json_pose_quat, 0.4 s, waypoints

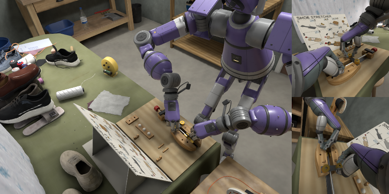R 487 -53 800, 2 1 -100, 76 65 3, 13, tips 14 32 124, 24 60 126, 6 59 125, -10 42 56. L 458 34 801, -11 -48 -87, -88 45 -14, 0, tips 15 -42 124, 22 -51 126, 4 -50 125, -11 -45 118. Base. Camera 1008 325 1595, -50 -53 -68, -67 74 -8
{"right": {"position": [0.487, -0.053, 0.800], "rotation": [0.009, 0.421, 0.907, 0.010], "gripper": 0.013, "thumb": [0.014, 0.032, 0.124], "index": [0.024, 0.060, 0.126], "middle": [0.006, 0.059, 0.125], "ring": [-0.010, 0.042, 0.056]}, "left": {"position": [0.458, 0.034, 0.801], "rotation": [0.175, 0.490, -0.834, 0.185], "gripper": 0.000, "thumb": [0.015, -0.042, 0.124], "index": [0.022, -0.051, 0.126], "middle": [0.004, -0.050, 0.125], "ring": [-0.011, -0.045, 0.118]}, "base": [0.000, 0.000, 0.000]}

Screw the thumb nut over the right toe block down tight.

{"right": {"position": [0.488, -0.053, 0.800], "rotation": [0.018, 0.786, 0.618, 0.010], "gripper": 0.000, "thumb": [0.017, 0.045, 0.120], "index": [0.023, 0.052, 0.123], "middle": [0.006, 0.052, 0.122]}, "left": {"position": [0.456, 0.035, 0.794], "rotation": [0.180, 0.491, -0.833, 0.182], "thumb": [0.015, -0.045, 0.123], "index": [0.021, -0.048, 0.125], "middle": [0.004, -0.050, 0.124], "ring": [-0.012, -0.052, 0.122]}}
